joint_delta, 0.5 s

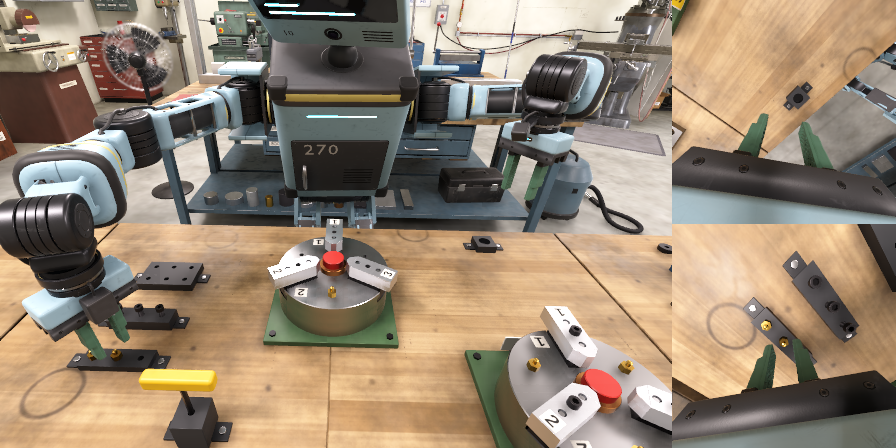R joints 119 35 -89 49 89 -91 -42, 664 -374 50, 0 0 -100, -83 55 0, 26. L joints 134 71 -84 120 -76 104 -13, 410 345 171, 0 0 -100, -90 -44 0, 44. Torso joints 376. Base. Camera 1016 -58 480, -84 5 -54, 5 100 2

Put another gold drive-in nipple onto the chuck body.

R477499503498492521499500 B500500500
